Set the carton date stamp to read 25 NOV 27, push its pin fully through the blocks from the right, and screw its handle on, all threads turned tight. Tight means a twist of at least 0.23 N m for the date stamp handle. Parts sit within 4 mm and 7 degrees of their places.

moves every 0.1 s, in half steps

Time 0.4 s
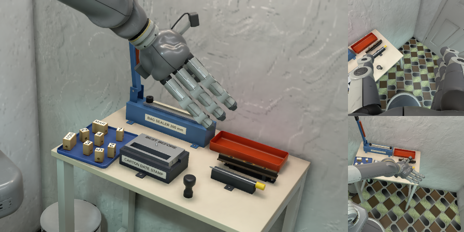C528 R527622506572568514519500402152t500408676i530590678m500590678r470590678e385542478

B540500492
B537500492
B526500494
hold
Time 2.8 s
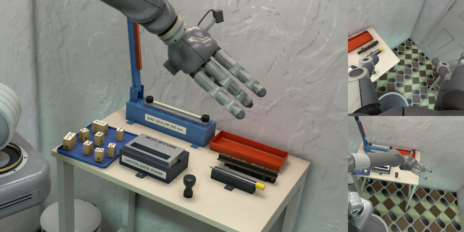C528 R540624515573568508528481406131t500421676i530625657m500575678r470625657e399542491

R504512528453472494500t500507500m500489500
R503514534450468496500t500506500m500488500
R499518538450468500500t500507500m500487500
R495522541448466502500t500507500m500488500
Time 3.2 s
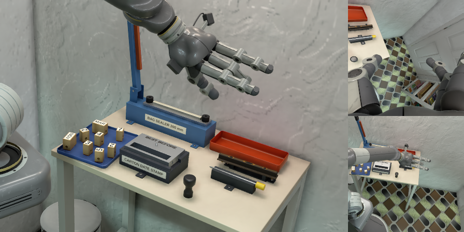C528 R540628523573568499548448429108t500429676i530625657m500560678r470625657e402541496

R492526543450464504500t500508499m500488500
R486532545452464506500t500508499m500488500
R480536550453464510500t500509500m500490500
R474542552455462512500t500509500m500495500
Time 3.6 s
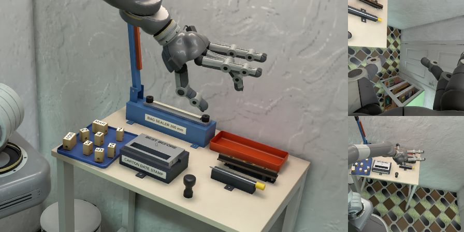C528 R536635533571570494566431469086t500438676i530625657m500547678r470625657e408541497

R468546555457460516500t500510500m500497500
R462550555459458519500t500510500
R457554556462456521500t500510500
R449560556466456523500t500500499m500498500
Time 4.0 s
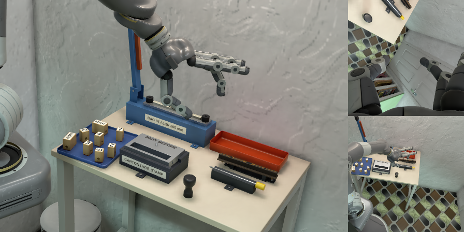C528 R527647545563578493578439515074t500448676i530625657m500546678r470625657e418541497

R441562557468454527500t500505500i500498502m500488499r500498502
R435564558472454528500t500503500i500499500m500499500r500499500
R429564558476452530500t500506500m500495499
R420564557481452534500t500503500i500501499m500506500r500501499
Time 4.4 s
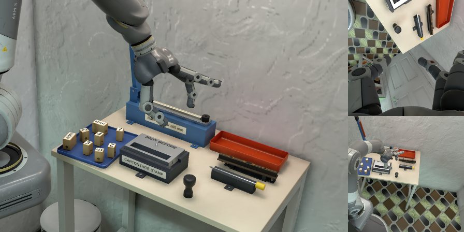C528 R513660556550587495576459550067t500451676i530621660m500541678r470621660e428542498

R412562557485452535500i500503497r500503497
R407558558491452537500i500503497r500503497e556512501
R400554557495450539500i500505496r500505496e564516497
R396548555499450538500
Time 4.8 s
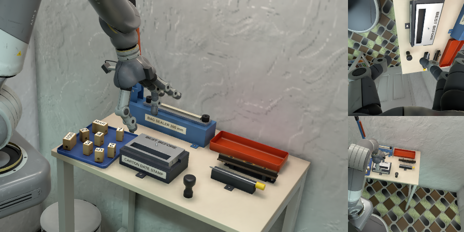C528 R489674570522598501555486582069t500452676i530621661m500545678r470621661e440545499

R394542555503452538500i500505496r500505496
R394534555505452538500i500504496r500504496
R398526551509454535500i500502498r500502498e584536491
R413518541511462531500e575536490
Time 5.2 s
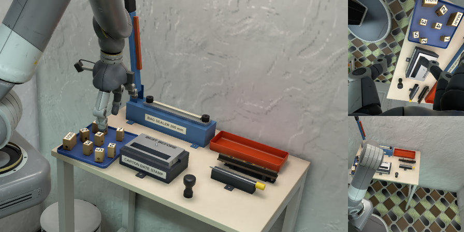C528 R465681582495600507525494597069t500452676i530625657m500545678r470625657e456551500

R430510530510470525500e562534493
R454506522509480517500
R475502514507488509500
R488500505502494506500
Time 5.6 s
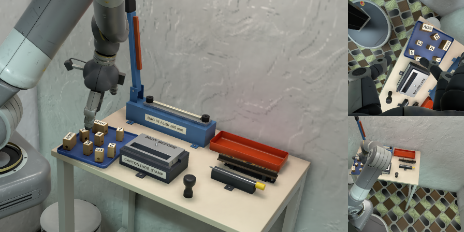C528 R456682586483598511511491599069t500452676i530625656m500545678r470625656e465556499

hold
hold
hold
hold
R505500510t500504500m500496500
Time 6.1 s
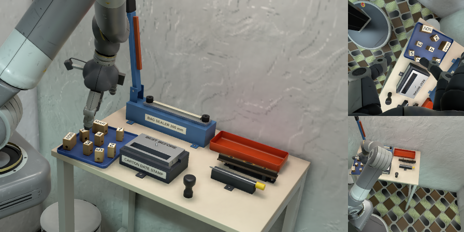C528 R455682586482598511511491599069t500452676i530625656m500545678r470625656e466556499

R508502523t500512500m500488500
R513506539500502500500t500512500
R516512547t500512500m500488500
R513536537t500512500m500489500
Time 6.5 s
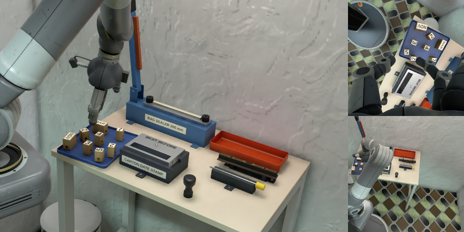C528 R458684594482598511512492599047t500463676i530625656m500533678r470625656e470560505

R508562519t500503500i500499501m500497500r500499501
R503586508t500511497i500495504m500484495r500495504
R500594502t500505500i500499500m500496500r500499500
R500576500i500501499r500501499
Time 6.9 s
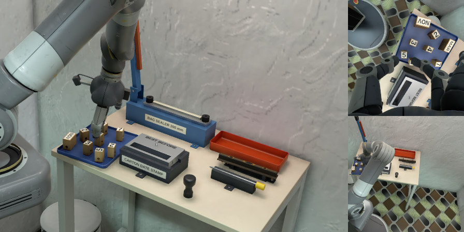C528 R459701596481598510512492599025t500473675i530622659m500521675r470622659e477569515

R500546498t500502500i500502498m500498501r500502498
R500520496t500512496i500497503m500481493r500497503e508510505
Rt500503499i500500501m500496499r500500501
Rt500498501i500501499m500506502r500501499
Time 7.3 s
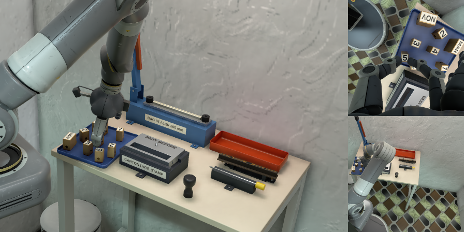C528 R459708596482598511512491599009t500479673i530622659m500512673r470622659e479572518

hold
R500502500t500496502
R500516502m500503501
R500530502
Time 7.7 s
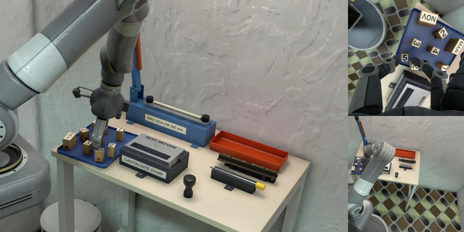C528 R459709596482598511512491599026t500474676i530624657m500523678r470624657e480572519

R500540502
R500542500t500504500m500496500
R500528500t500505500m500495500
R500514500t500505500
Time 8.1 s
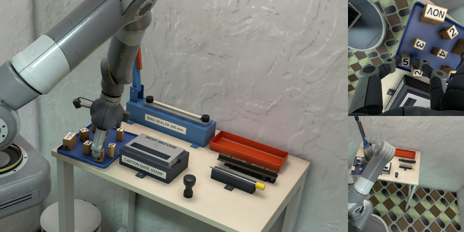C528 R459717597482598511512491599022t500476676i530624657m500521678r470624657e482577523

Rt500505500m500496500
Rt500502499i500499501m500496499r500499501
Rt500504498i500496503m500492497r500496503
Rt500506497i500493506m500488495r500493506
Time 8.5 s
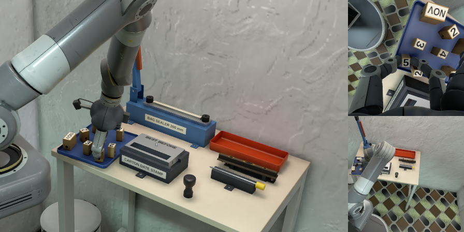C528 R459718596482598511512491599017t500478676i530622659m500519678r470622659e482577523

R500498500i500492506r500492506
R500484498t500507498i500492506m500489496r500492506
R500468498i500492506r500492506
R502442500500502500500i500492505r500492505
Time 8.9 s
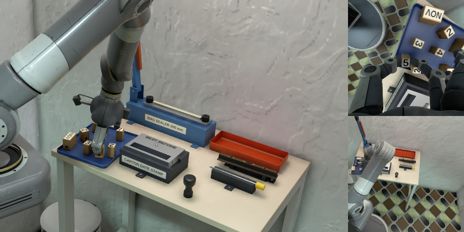C528 R459713596482598511512491599017t500479676i530612666m500518677r470613666e481575521

R504424500500508500500i500492505r500492505
R512430499500522500500i500492505r500492505
R518446497500536500500i500493504r500493504e473464466
R528472498500554502500i500493504r500493504
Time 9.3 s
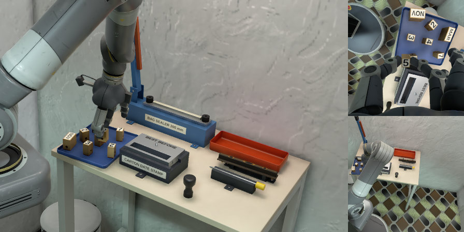C528 R462699596485598515533491594017t500479676i530603672m500518677r470603672e474565513

R538490497500568502500i500493504r500493504
R542498496500576500500
R542500496500578500500i500494503r500494503
R542500496500580500500
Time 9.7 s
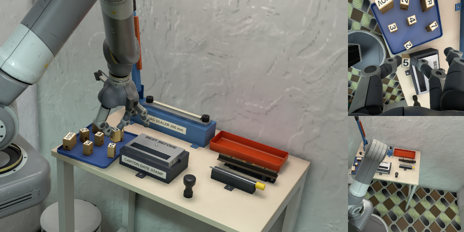C528 R472699596495598521580491559017t500479676i530596675m500518677r470596675e466559514

R544500498500580498500
R544500498500580498500
R542500498500582498500
R544502498500582498500e463494537
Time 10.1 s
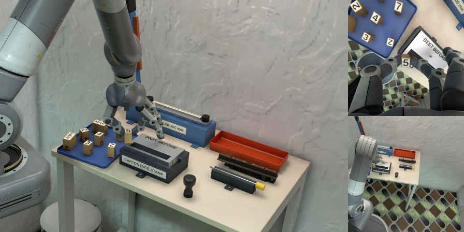C528 R482699595508598519600491501017t500479676i530595676m500518677r470595676e456556521

R542504498500578500500e471500539
R538506499500568500500e473504538
R530506499500556498500e477506534
R520506498500540498500e486506525
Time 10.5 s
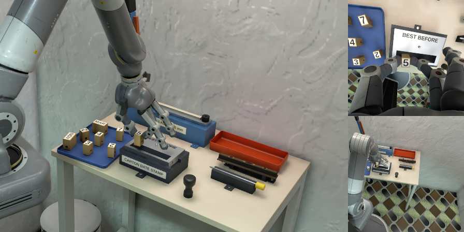C528 R490700595516598513588492454017t500479676i530595676m500518677r470595676e451556529

R512502499500524498500
R506502499
hold
hold
hold
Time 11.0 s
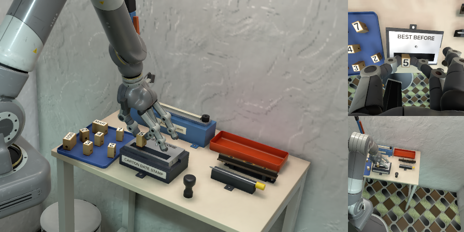C528 R491700595518598512585491448017t500479676i530595676m500518677r470595676e449557531

R500500500500500500500
R500502500500500502500
R502504502502500504500
R502508502
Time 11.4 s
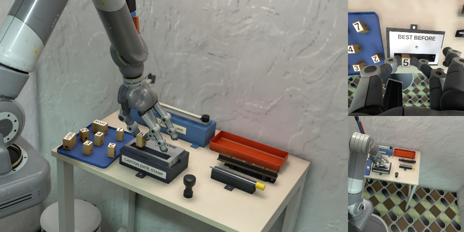C528 R491701595516598513585493448017t500479676i530595676m500518677r470595676e451557530

R502510500
R500510500
R498510500
R500510500
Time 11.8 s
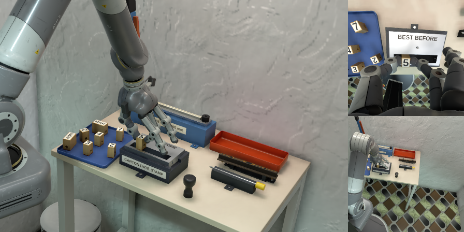C528 R491704595516598513585493448017t500479676i530595676m500518677r470595676e452558532

R500508500
R500506500
R500506498
R500508498
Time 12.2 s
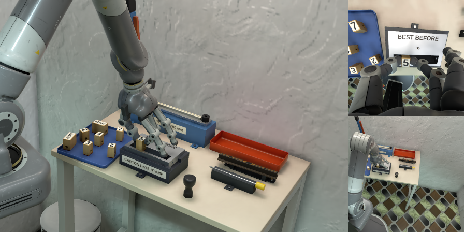C528 R491705595516598513585493448017t500479676i530595676m500518677r470595676e452559533

R500508500
R500508500
R500508500
hold
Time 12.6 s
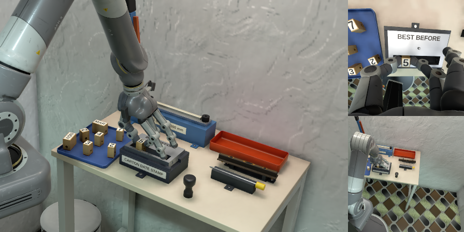C528 R491707595516598513585493448017t500479676i530595676m500518677r470595676e453560534

hold
hold
Rt500506498m500492498
Rt500502499m500497499
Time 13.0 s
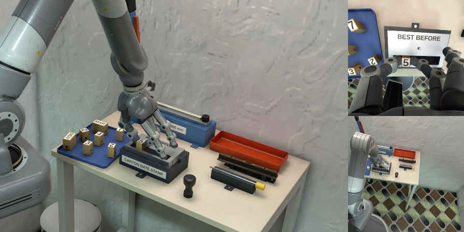C528 R491707595516598513585493448017t500479676i530595676m500519678r470595676e453560534

Rt500499500m500501500
R500498500t500498500m500502500
R500488500t500496500m500503500
R498476502502502500500t500499500m500499500
